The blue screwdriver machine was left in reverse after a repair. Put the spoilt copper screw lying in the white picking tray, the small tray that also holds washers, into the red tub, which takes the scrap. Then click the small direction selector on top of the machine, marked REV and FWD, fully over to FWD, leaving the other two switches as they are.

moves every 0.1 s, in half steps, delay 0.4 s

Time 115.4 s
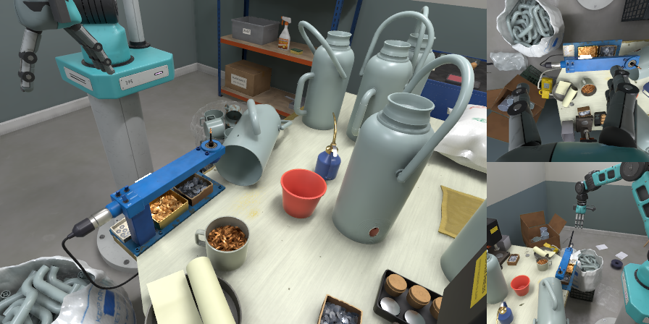C537 R430545366501600500562500578106t500436622i519562623m500562623r481562623

hold
Ri500502499r500502499
Ri500509496r500509496
Ri500512494r500512494
Ri500519488r500519488
Ri500515490r500515490
Ri500511492r500511492
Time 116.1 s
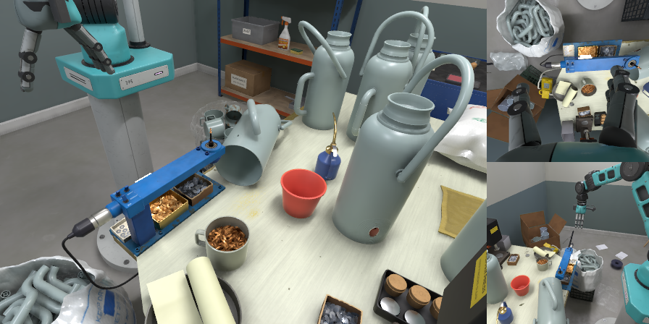C537 R430545366501600500562500578106t500436622i519563623m500562623r481563623

Ri500506495r500506495
hold
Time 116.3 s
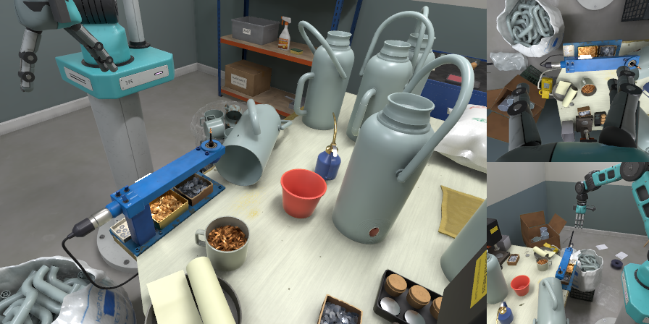C537 R430545366501600500562500578106t500436622i519571619m500562623r481571619

Ri500502498r500502498
R498512504500490500500t500504500m500496500
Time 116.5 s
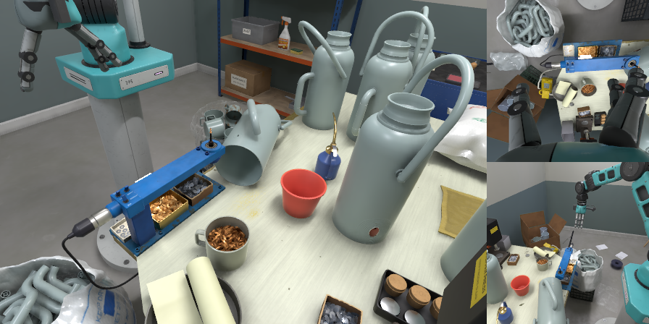C537 R430545366501600500562500578106t500436622i519582612m500562623r481582612

R495530512500476500500t500507500m500493500
R492544518503470500500t500510500m500490500
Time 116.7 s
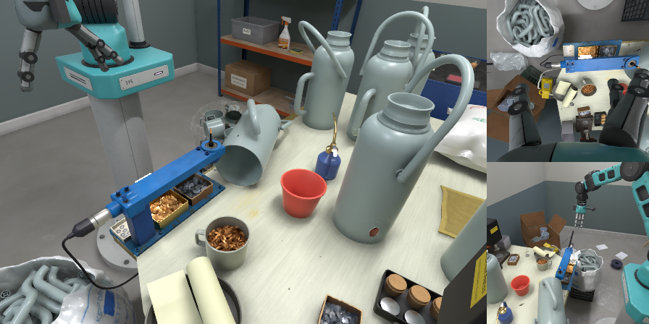C537 R430545366501600500562500578106t500436622i519585610m500562623r481585610

R490548519503468500500t500511500m500490500
R489552518502468499500t500510499m500490499
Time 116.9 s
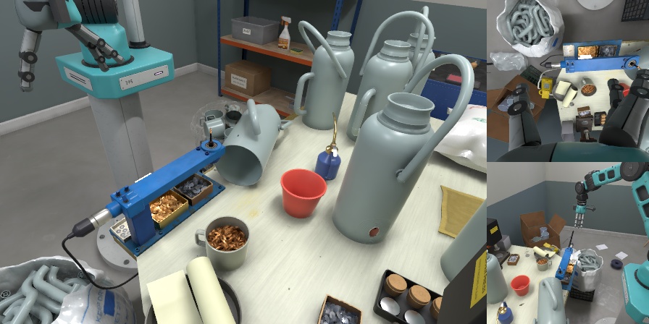C537 R430546366501600500561500579106t500436622i519586609m500562623r481586609

R488556516502468499500t500508499m500489498
R488562513502466496500t500506499m500489494
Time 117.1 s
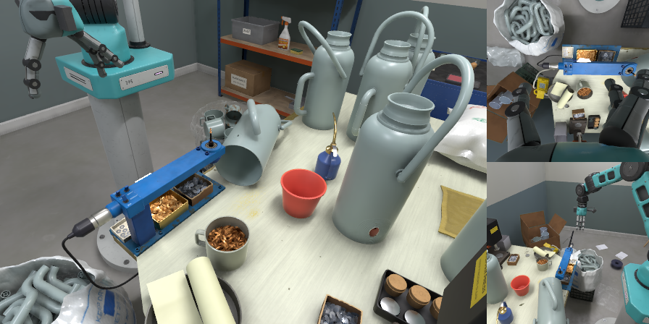C537 R429550368501600500553500585101t500441622i519586608m500557624r481586608

R486566512500468494500t500506499m500489491
R487574506499468493500t500506497m500490488
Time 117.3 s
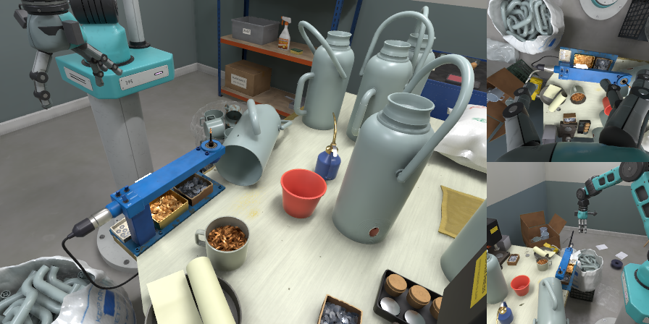C537 R428555370501600501542499591089t500447622i519586608m500551624r481586608

R487576498496470493500t500508494m500490491
R488584486494474490500t500509491m500490494
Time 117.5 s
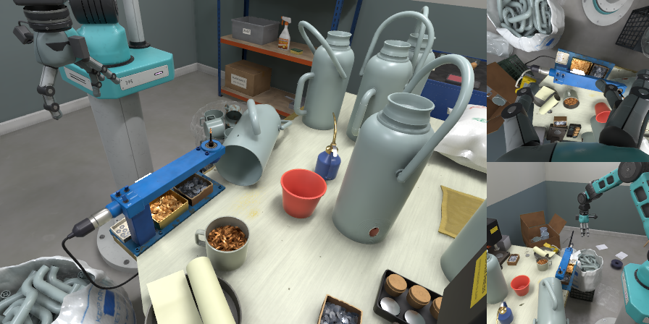C537 R427562371501600502531498595077t500452622i519586608m500543622r481586608

R492586478491480487500t500509489m500490498
R493590480494484484500t500510490m500490499
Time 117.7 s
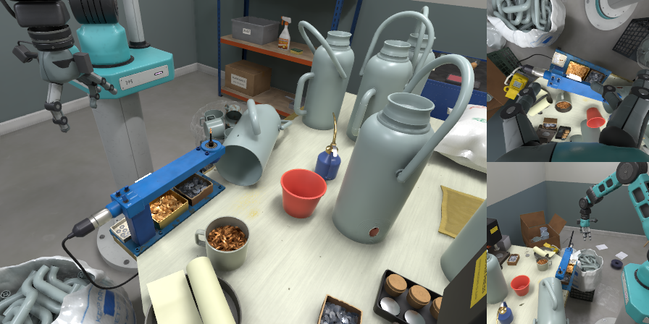C537 R426569373504600502519497598066t500455622i519586608m500536617r481586608

R494592487497490484500t500508494m500490500
R493594495500496482500t500507497m500489500
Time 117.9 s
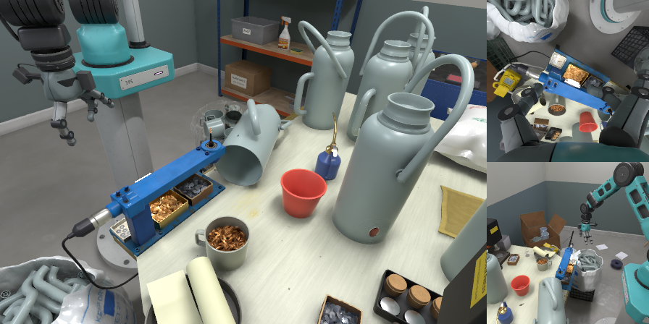C537 R424578372507600501507498600056t500459619i519586608m500530610r481586608

R496596501501500480500t500506500m500495500
R495592504501504480500t500506501m500495500
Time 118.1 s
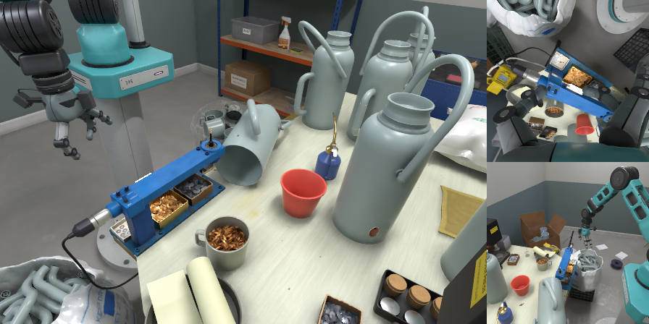C537 R424588369512599499500501600043t500466612i519586608m500524609r481586608

R497592505501506480500t500508501m500496500
R497568505501506483500t500510500
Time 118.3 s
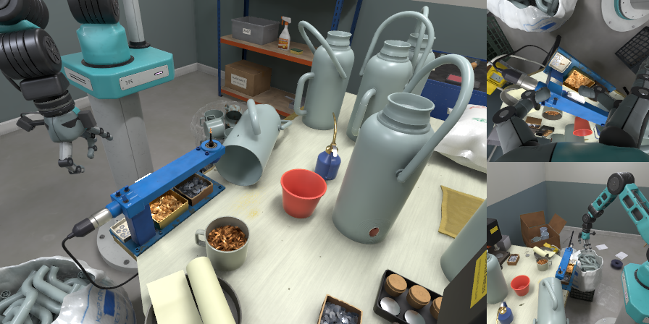C537 R423598368518598499497502600033t500471608i519586608m500518609r481586608

R498530501t500512500
R500504500t500501499i500499501m500496499r500499501
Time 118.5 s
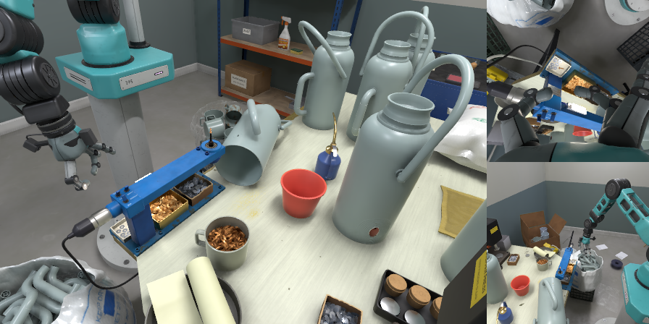C537 R423608368526597500498501600026t500474607i519586608m500514609r481586608

Rt500501498i500496504m500494497r500496504
Rt500500499i500501500m500500499r500501500
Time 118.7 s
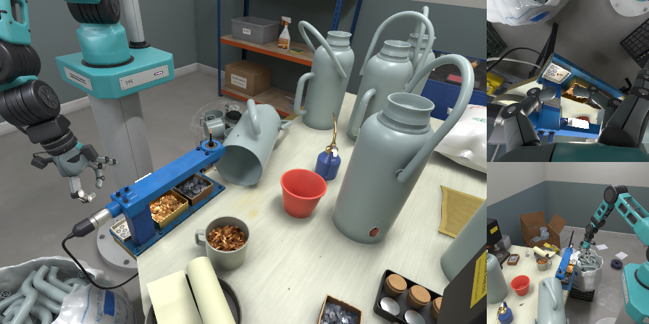C537 R422618369532595500500500600020t500478608i519586608m500512609r481586608

R513512491502500496500t500505500i500501499m500502501r500501499
R535530480504498486500
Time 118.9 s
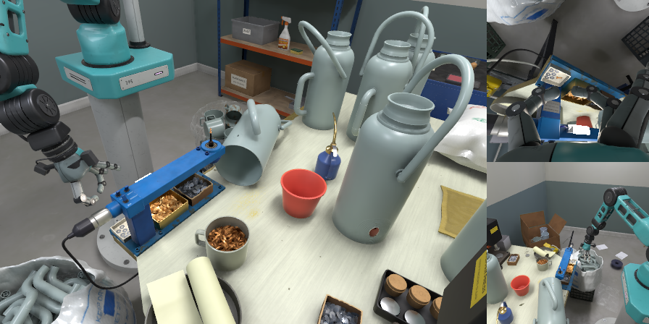C537 R423619369535594499501500600012t500484609i519586608m500511609r481586608

R549544473508496479500t500502499i500501499m500499500r500501499
R551548474509496476500t500502498i500499501m500495497r500499501
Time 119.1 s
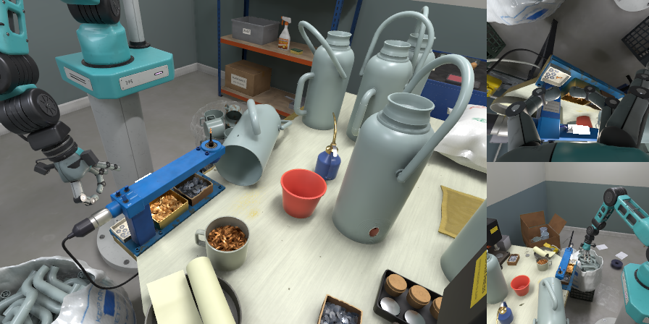C537 R422619369534594499501500600010t500483607i519585610m500507608r481585610

R538536483505496482500t500501500i500502498m500500499r500502498
R517516493t500502501m500502501
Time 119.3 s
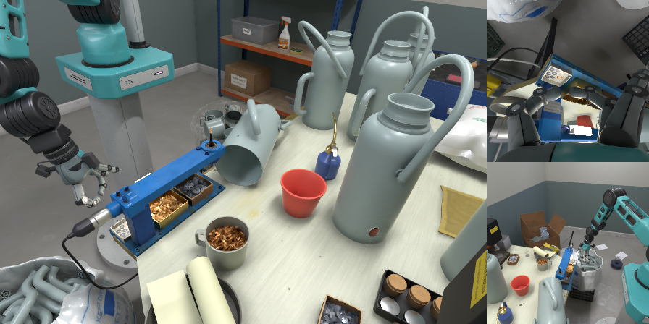C537 R425621368537593500501499600010t500485608i519585610m500509609r481585610

hold
Ri500503497r500503497
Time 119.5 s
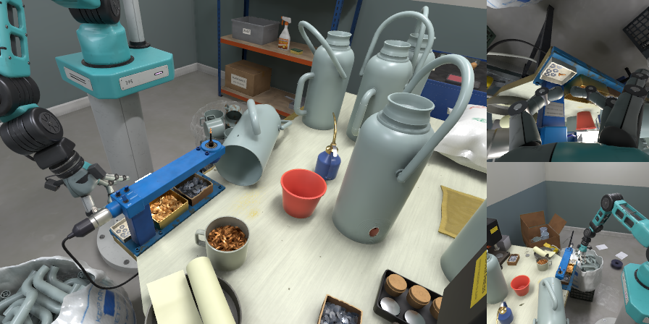C537 R430626365544590504499496600008t500486607i519584610m500509609r481584610

hold
R510510496497498497500
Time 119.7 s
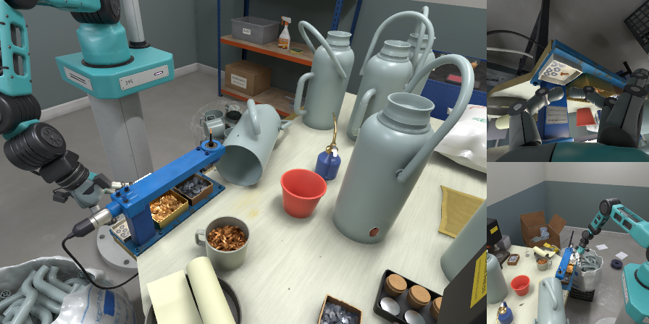C537 R434629363549587506497494600006t500487607i519584611m500508607r481584611

R529526491496494493500i500502498r500502498
R529530491496494493500
R514526495
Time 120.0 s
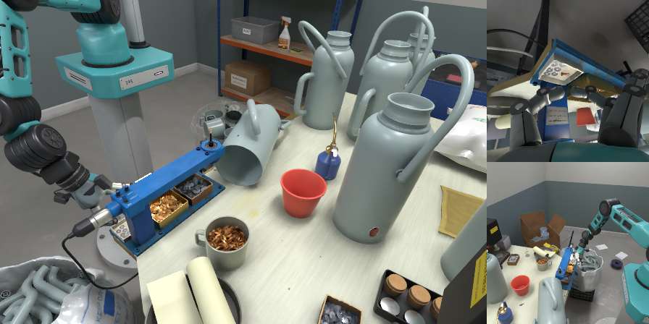C537 R434629363549587506497494600007t500488608i519584611m500510609r481584611

R504518499
R500514500i500502498r500502498
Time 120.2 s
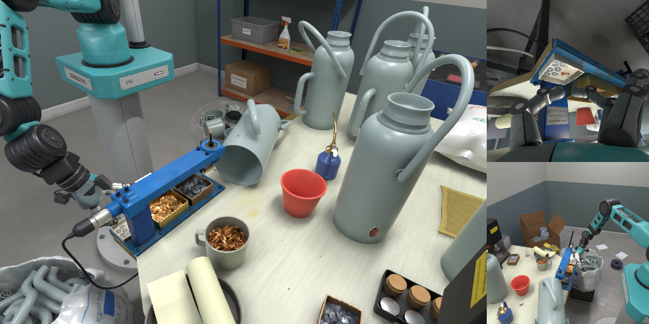C537 R435630363550586506497495600007t500488608i519584610m500510609r481584610

R500508500
hold
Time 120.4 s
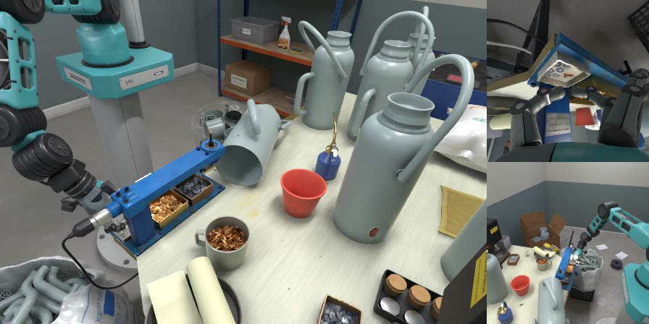C537 R438634362552585506494496600007t500488608i519584611m500510609r481584611

Ri500502498r500502498
hold
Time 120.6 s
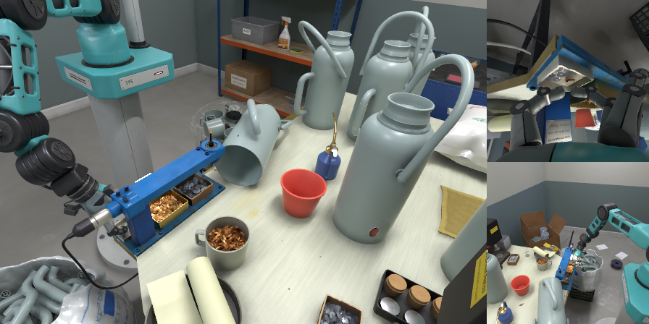C537 R439636362553585506494497600007t500488608i519583611m500510609r481583611

hold
R500502500502500499500i500504496r500504496
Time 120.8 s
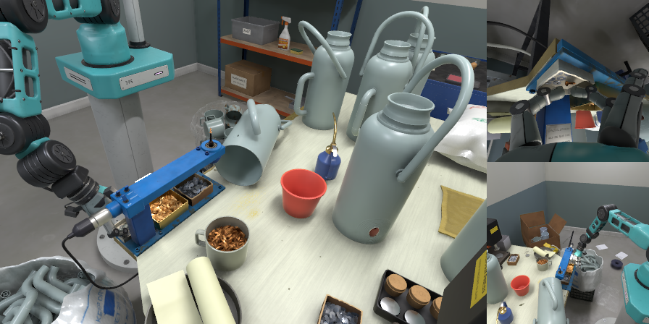C537 R439637362553585506494497600007t500488608i519583612m500510609r481583612

R500504500
R498506501
R500506500
R500506500
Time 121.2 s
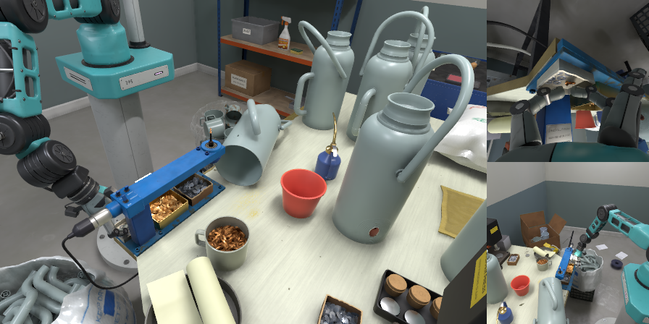C537 R439637362553585506494497600007t500488608i519582612m500510609r481582612

hold
hold
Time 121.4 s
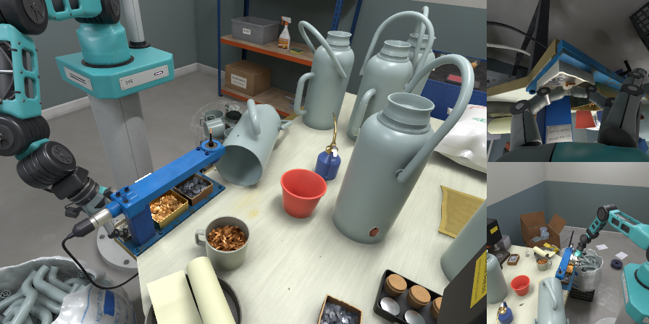C537 R439637362553585506494496600007t500488608i519582612m500510609r481582612

hold
hold
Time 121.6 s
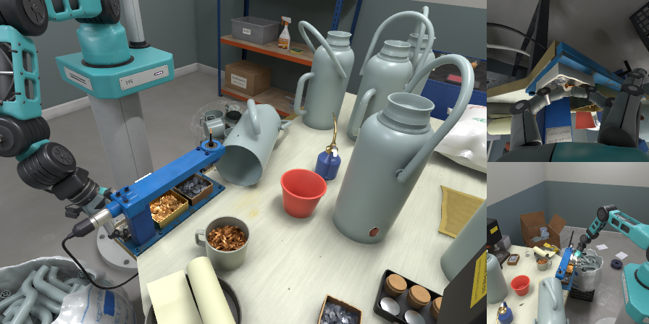C537 R439638362553584506494496600007t500488608i519582612m500510609r481582612

R500506500t500502500m500499501
R500508500t500505500m500496501
hold
Rt500505500m500495500
Rt500504500m500495500
Rt500500499m500498499
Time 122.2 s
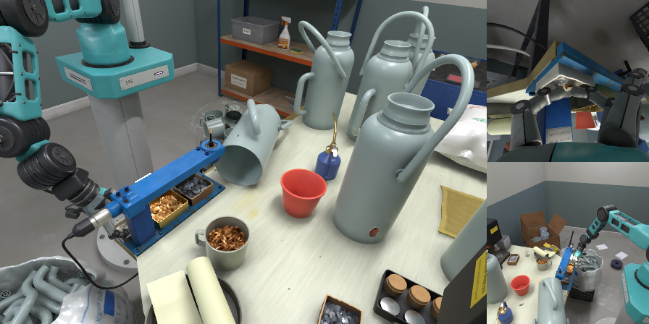C537 R439638362553584507494496600006t500489608i519582612m500510609r481582612

Rt500502497i500502499m500495497r500502499
Ri500499501r500499501
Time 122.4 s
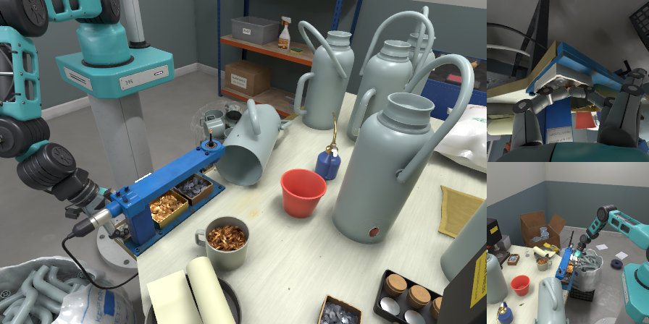C537 R439638362553584507494496600000t500492608i519582612m500507609r481582612

Rt500503498i500497502r500497502
Ri500496503r500496503
